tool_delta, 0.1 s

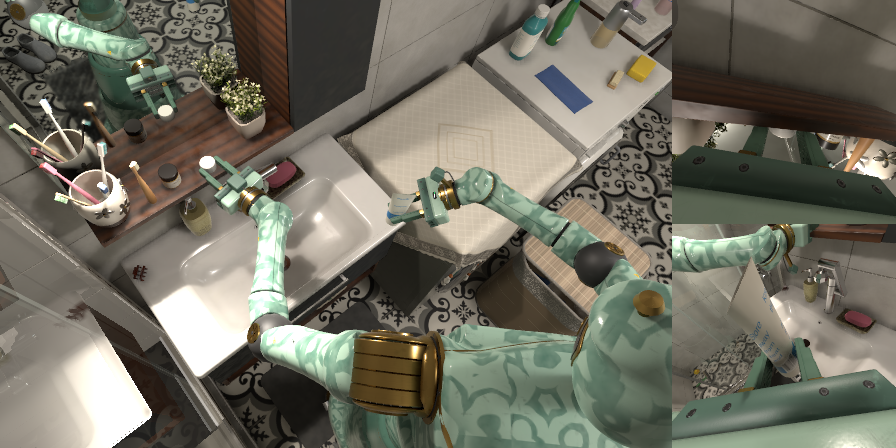R 209 975 501, -86 50 -10, -11 0 99, 30. L -239 949 594, -76 1 65, -65 1 -76, 37. Camera 2157, 6 90 43, 100 -7 0

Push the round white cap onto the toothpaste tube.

R500501501500500500470 L501499503501501500492
